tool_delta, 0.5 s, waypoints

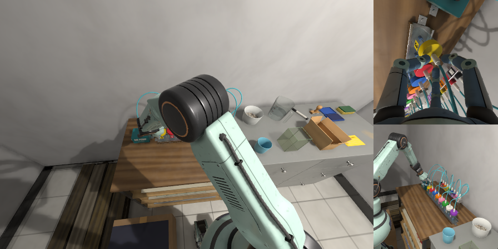R -161 623 488, 2 82 57, 5 -57 82, 27, tips 0 -21 146, 19 11 147, -18 11 147. Base. Head -6 50. Camera 1552, 0 77 64, 100 0 0

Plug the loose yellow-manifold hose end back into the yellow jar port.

R500500500500500500483t500507500i468482480m531482479 B500500500
